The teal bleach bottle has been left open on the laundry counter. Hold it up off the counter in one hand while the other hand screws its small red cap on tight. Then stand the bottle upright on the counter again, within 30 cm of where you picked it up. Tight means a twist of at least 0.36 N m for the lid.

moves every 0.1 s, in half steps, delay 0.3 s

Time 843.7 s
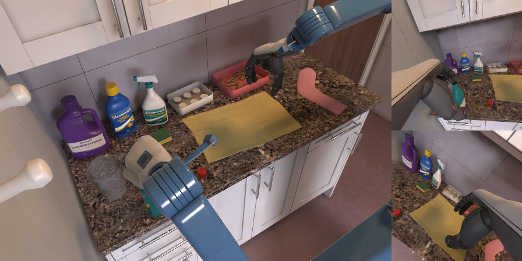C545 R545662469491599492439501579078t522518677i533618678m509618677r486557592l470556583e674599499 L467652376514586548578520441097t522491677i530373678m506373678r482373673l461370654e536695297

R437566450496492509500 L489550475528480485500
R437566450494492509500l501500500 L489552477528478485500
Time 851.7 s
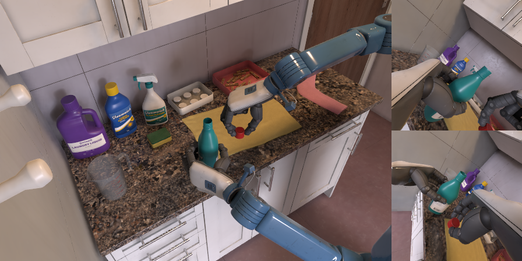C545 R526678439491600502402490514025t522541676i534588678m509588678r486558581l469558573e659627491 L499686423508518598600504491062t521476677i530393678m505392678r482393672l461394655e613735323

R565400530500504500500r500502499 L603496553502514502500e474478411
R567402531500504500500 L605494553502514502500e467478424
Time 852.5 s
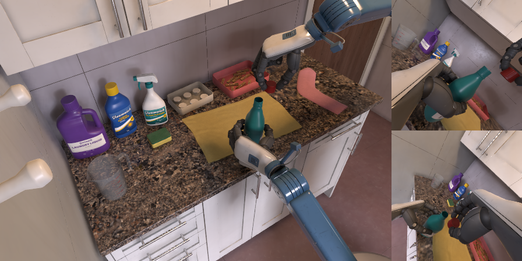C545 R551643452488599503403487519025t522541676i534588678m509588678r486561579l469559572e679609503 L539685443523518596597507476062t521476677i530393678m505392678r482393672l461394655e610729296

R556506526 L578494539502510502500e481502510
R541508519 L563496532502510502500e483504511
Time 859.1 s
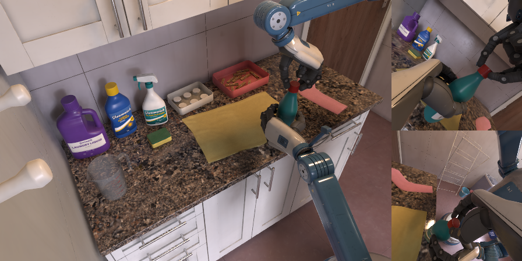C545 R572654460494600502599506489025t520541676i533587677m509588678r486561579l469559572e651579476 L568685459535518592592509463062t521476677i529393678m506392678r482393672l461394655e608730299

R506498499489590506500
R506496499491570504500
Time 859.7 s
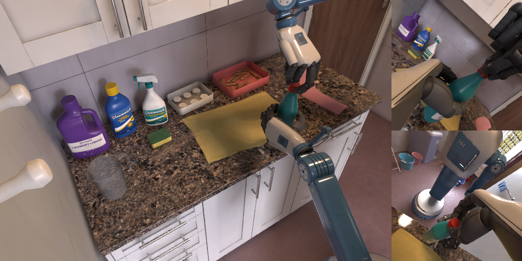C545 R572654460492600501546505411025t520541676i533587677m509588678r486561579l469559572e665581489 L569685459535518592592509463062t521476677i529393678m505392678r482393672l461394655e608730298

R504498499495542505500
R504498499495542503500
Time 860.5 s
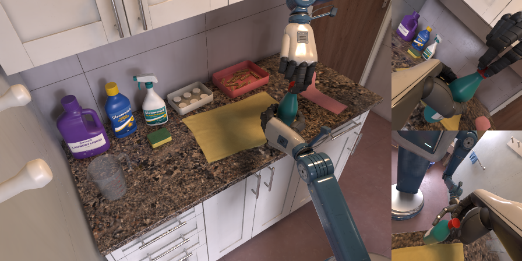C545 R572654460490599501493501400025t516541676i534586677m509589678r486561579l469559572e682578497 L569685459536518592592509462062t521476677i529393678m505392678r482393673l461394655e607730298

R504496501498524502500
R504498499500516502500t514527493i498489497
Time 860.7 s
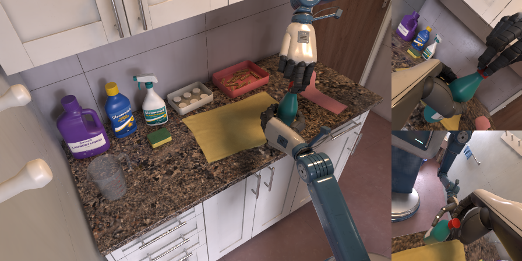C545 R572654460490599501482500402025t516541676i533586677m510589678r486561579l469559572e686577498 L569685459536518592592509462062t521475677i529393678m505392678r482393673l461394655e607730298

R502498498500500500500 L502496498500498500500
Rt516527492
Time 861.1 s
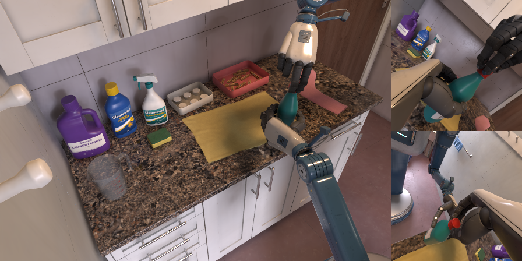C545 R572654460489599502469498405025t515540676i533585677m510589678r486561579l469559572e690574498 L569685459537518591592509462062t521475676i529392678m505392678r482393673l461394655e606730298

hold
Rt514526493m498486494
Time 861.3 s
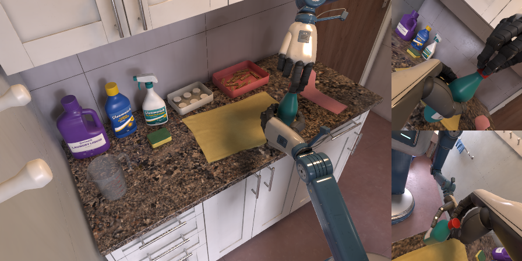C545 R572654460490599501472498404025t516540676i534586678m510589678r486561579l469559572e689574498 L569685459537518591592508461062t521475676i529392678m505392678r482393673l461394655e605730298

Rt508512497i499495498m499493497
Rt500499500i500501500m501500500
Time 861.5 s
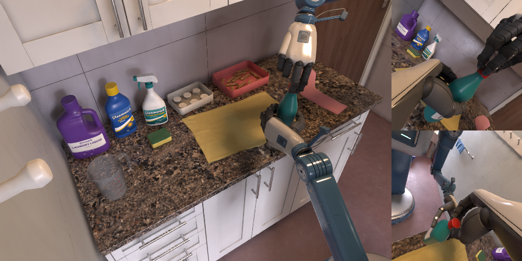C545 R572654460490599501472498404025t516540676i534586678m510589678r486561579l469559572e689574498 L569685459537518591592508461062t521475676i529392678m505392678r482393673l461394655e605730298

Rm501501500
Rt501500500i500501500
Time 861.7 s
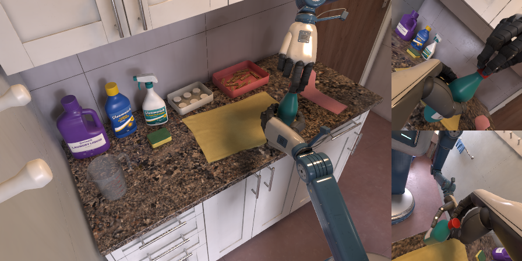C545 R572654460490599501472498404026t516540676i534586678m509589678r486561579l469559572e689574498 L569685459537518591592509461062t521475676i529392678m505392678r482393673l461394655e605730298

Rt501500500i500501500m500501500
Rt501499500i500502500m500501500
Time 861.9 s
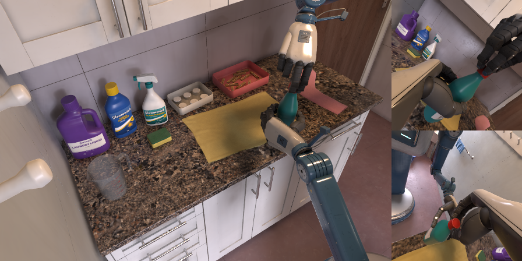C545 R572654460490599501472498404028t515538676i534586677m510590678r486561579l469559572e689574498 L569685459537518591592508462062t521475676i529392678m505392678r482393673l461394655e605730298

Rt502496500i500507500m500506500r500499501l500499501
Rt505492500i500513500m499510499r500496504l501498505
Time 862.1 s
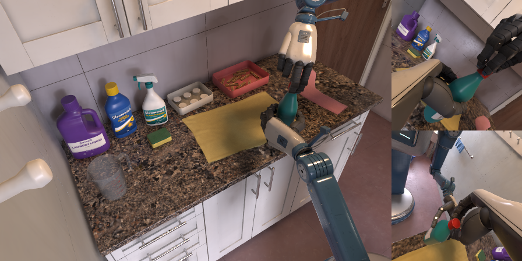C545 R572654460490599501471498404030t515538676i534587678m511591678r486561579l469559572e689574498 L569685459536518592592508462062t521475676i529392678m505392678r482393673l461394655e607730298

Rt505494500i500510500r500496506l501498504
Rt503498500m499503500r500498508l501498507
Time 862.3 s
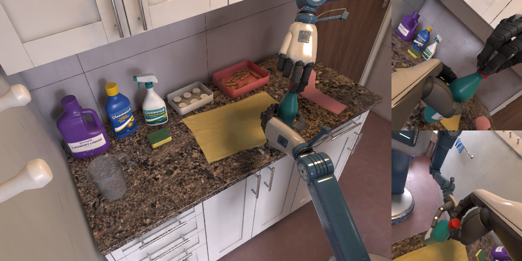C545 R572654460490599501471498404034t516536676i534590678m511593678r486561580l469559572e689574498 L569685459536518592592509462062t521475677i529392678m505392678r482393673l461394655e607730298

Rt502502500l500499505
Rr500500503l500500504
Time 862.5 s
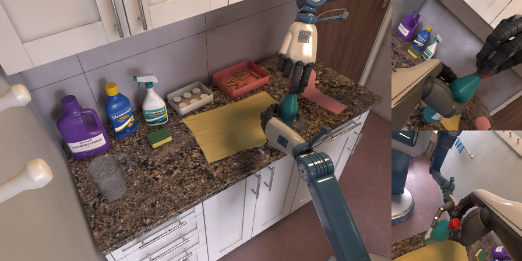C545 R572654460490599501471498404047t519531676i534599678m510600677r486558584l469557576e689574498 L568685459536518592592508462062t522475677i529392678m505392678r482393673l461394655e607730298

R504486499r500500503l501500502 L504494499500502500500
R507468497r500500503l501500502
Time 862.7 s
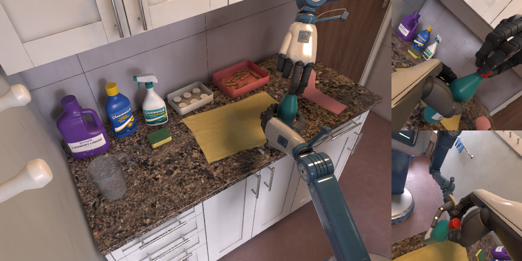C545 R572654460490599501471498404047t520532676i534600678m509601678r486557588l469556580e689574498 L568685459536518592592508463062t522475677i529392678m505392678r482393673l461394655e607730298

R519448498r500500503l501500502
R539436500r500500503l500500502 L503496497
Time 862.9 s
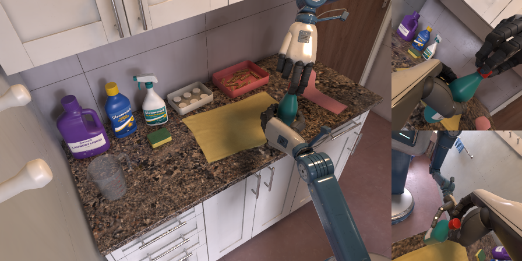C545 R572654460490599501471498404046t521533676i534600678m509600678r486557589l469556581e689574498 L569685459536518592592508462062t522475677i529392678m505392678r482393673l461394655e607730298

R565440504l500499502 L493496492
R586458508 L479496485500496500500
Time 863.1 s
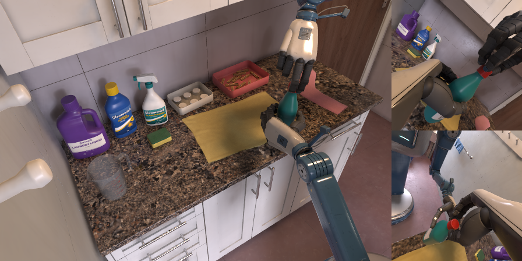C545 R572651460489599501471498404046t521533676i534600678m509600678r486557591l470556583e690573498 L569684459536518591592508462062t522475677i529392678m505392678r482393673l461394655e606730298

R594476510 L456498476500494500500
R588484510 L438500466500492500500
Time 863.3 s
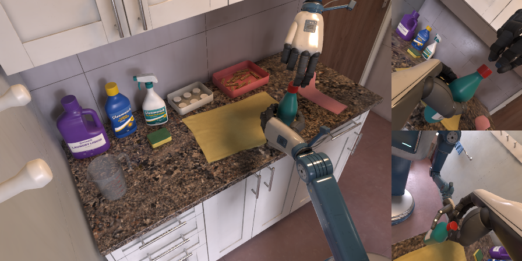C545 R578643460489599502471499404046t521533676i534600678m509600678r486557594l469556584e697568498 L568685459537518591592508462062t522475677i529392678m505392678r482393673l461394655e606730297

R572486507 L421502459500490500500
R558488504 L410502452498488500500
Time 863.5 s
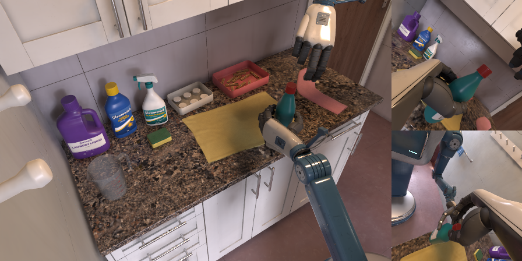C545 R585641461489599502471499404046t521533676i534600678m509600678r486557594l469555585e702567499 L565685457535518592593508463062t522475677i529392678m505392678r482393673l461394655e605729297

R545492501 L405502449498486498500e466482468
R535494501 L405500449500486498500e464480468
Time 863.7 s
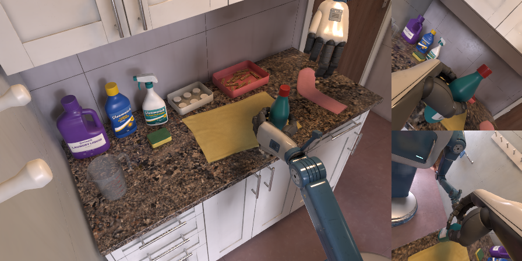C545 R595639462488599502471498404046t521533676i534600678m509600678r486557594l469555585e714566501 L556685453532518593594508466062t522475677i529392678m505392677r482394673l461394655e601727292

R522496501 L406502449500486498500e469480471
L406502451500488498500e472482478
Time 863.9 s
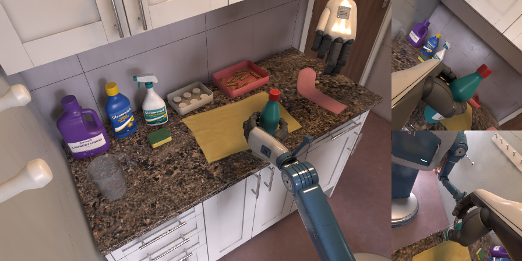C545 R599638463488599502471498404046t521533676i534600678m509600678r486557594l469555585e717566501 L548686449529518594595507469062t522475677i529392678m505392677r482394673l461394655e599726290

L406502451498486498500e472484480
L406504451498486500500e471484482
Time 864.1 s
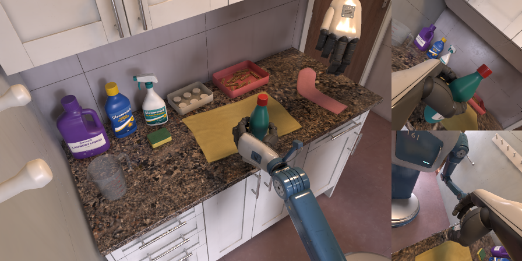C545 R601638463489599502471498404046t521533676i534600678m509600678r486557594l469555585e720566501 L538686444526517595596506473062t522475677i529392678m505392677r482394673l461394655e595723286

L406502451498486500500
L406500451498486500500
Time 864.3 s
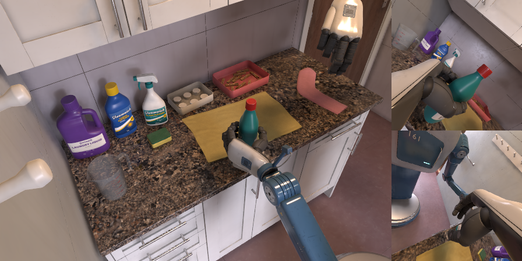C545 R602638463489599502471498404046t521533676i534600678m509600678r486557594l469555585e721566501 L528687440522517596597505476062t522475677i529392678m505392677r482394673l461394655e592721282

L408500450498486498500
L408500450500486498500
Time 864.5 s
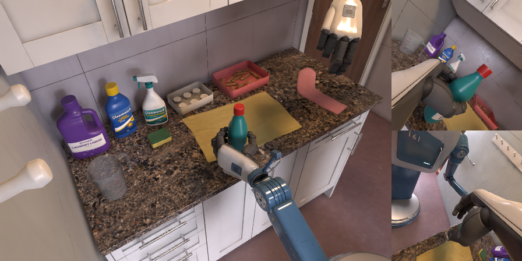C545 R602638463489599502471498404046t521533676i534600678m509600678r486557594l469555585e721566501 L518688435518518597598505481062t522475677i529392678m505392677r482394673l461394655e588719279

L412502453500488498500
L419504456498488500500
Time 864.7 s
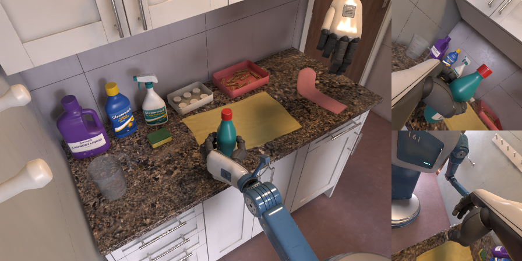C545 R602638463489599502471498404046t521533676i534600678m509600678r486557594l469555585e721566501 L508688430514518597599504485062t522475677i529392678m505392677r482394673l461394655e585716277

L440518467498490500500
L465536480e496498499
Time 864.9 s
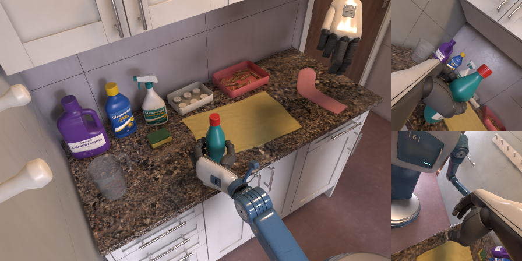C545 R602638463489599502471498404046t521533676i534600678m509600678r486557594l469555585e721566501 L496689424510518598599503490062t522475677i529392678m505392677r482393673l461394655e581713274

L490546492500496500500e504502501
L500540498e509506506
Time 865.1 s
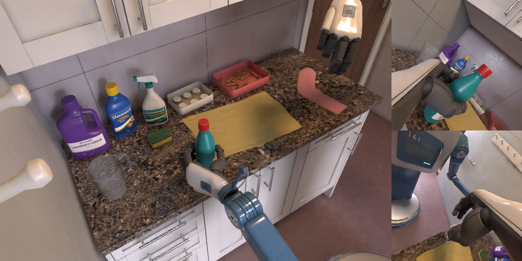C545 R602638463489599502471498404046t521533676i534600678m509600678r486557594l469555585e721566501 L490690421507519598600503492062t522475677i529392678m505392677r482393673l461394655e580712273

L504528499
L504518499
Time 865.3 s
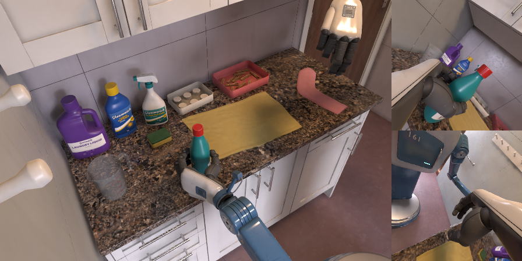C545 R602638463490599502471498404046t521533676i534600678m509600678r486557594l469555585e721566501 L487694420506519598600503493062t522475677i529392678m505392677r482393673l461394655e579711272

L504510499
hold
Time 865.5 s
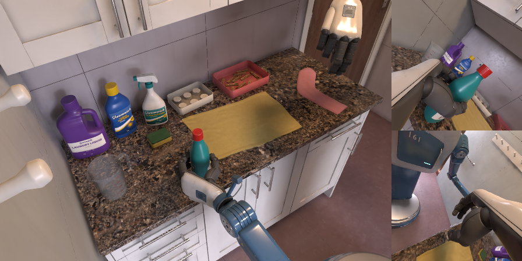C545 R602638463490599502471498404046t521533676i534600678m509600678r486557594l469555585e721566501 L486699420505519598600503494062t522475677i529392678m505392677r482393673l461394655e580711271

hold
L504500499t501482497i500510498m500506498
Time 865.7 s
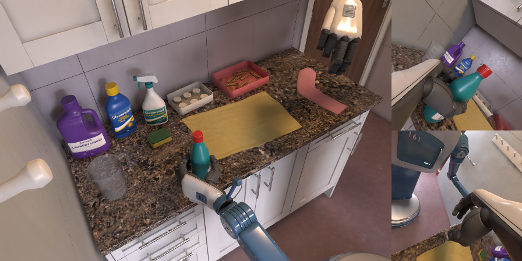C545 R602638463490599502471498404046t521533676i534600678m509600678r486557594l469555585e721566501 L487701420505519598600503494062t522475677i529392678m505392677r482393673l461394655e581711272

Lt500495500i500503500m500502500r500501500
Lt499500500i500499500m500499500r500499500
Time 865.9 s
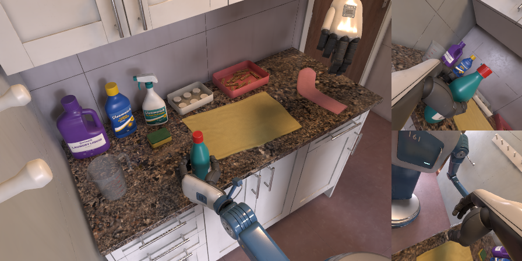C545 R602638463490599502471498404046t521533676i534600678m509600678r486557594l469555585e721566501 L487701420505519598600503494062t522475677i529392678m505392677r482394673l461394655e581712272

Lt499500500l500499500
Lt500499500i500499500m500499500r500498500l500498500
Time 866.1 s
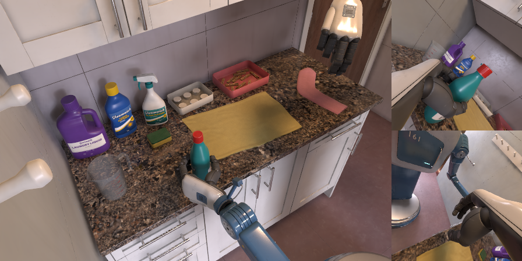C545 R602638463490599502471498404046t521533676i534600678m509600678r486557594l469555585e721566501 L487701420505519598600503495062t523476677i529392678m505392677r482394673l461394655e581712272

Lt500499500i500499500m500499500r500498500
Lt500501500i500496500m500496500r500496500l500496500
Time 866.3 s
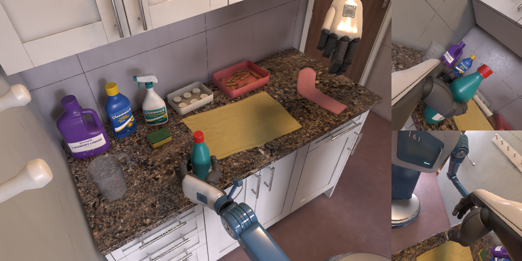C545 R602638463490599502471498404046t521533676i534600678m509600678r486557594l469555585e721566501 L487701420505519598600503495066t522478677i529391678m505391678r482393673l461394655e581712272

Lt499505499i500493500m500493500r500492500l500491500
Lt499509499i500491500m500490500r500490500l500486500
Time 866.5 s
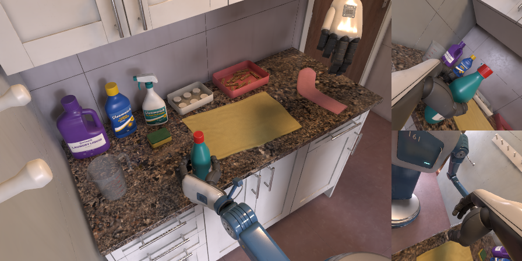C545 R602638463490599502471498404046t521533676i534600678m509600678r486557594l469555585e721566501 L487701420505519598600503494067t523479677i529391678m505391678r482392673l461393655e581712272

Lt499510499i500491499m500490500r500489500l501489500
Lt499506500m500494500
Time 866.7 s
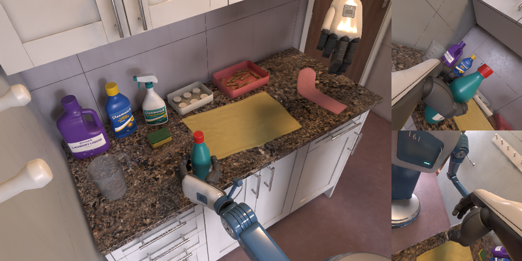C545 R602638463490599502471498404046t521533676i534600678m509600678r486557594l469555585e721566501 L487701420505519598600502494073t523481677i529387678m505387678r482388673l460388655e581712272

Li501497500l501498500
Lt500500501l500497500
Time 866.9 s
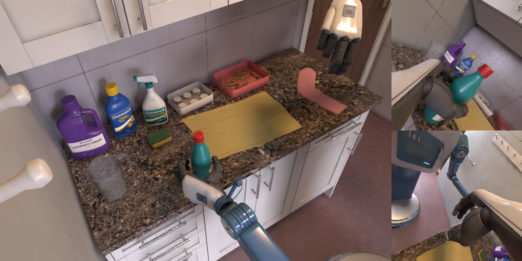C545 R602638463490599502471498404046t521533676i534600678m509600678r486557594l469555585e721566501 L487701420505519598600502494083t522486676i529382678m505382678r482382673l460380655e581712272

hold
L501494496t500499500
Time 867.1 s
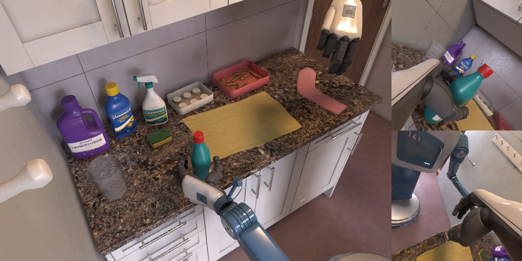C545 R602638463490599502471498404046t521533676i534600678m509600678r486557594l469555585e721566501 L487701420505519598600503495091t521490676i529378678m505378678r482378673l461377655e581712272

L500488480
L500480459
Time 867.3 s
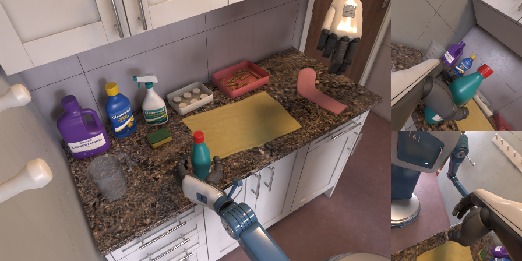C545 R602638463490599502471498404046t521533676i534600678m509600678r486557594l469555585e721566501 L487701420505519598600503495091t521490677i530377678m505378678r482377673l461375655e581712272

L500470434
L499464418
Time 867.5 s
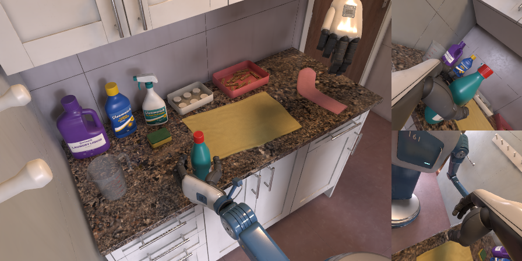C545 R602638463490599502471498404046t521533676i534600678m509600678r486557594l469555585e721566501 L486701420505519598600503495090t521489677i530378678m505378678r482377673l461374655e581712272

L497462416
L500464422
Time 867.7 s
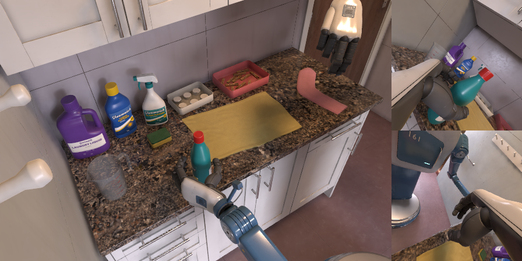C545 R602638463490599501471498404046t521533676i534600678m509600678r486557594l469555585e721566501 L486699415505519598600502495090t521489676i530378678m505378678r482377673l461374655e581709268

L499470436
L501476449
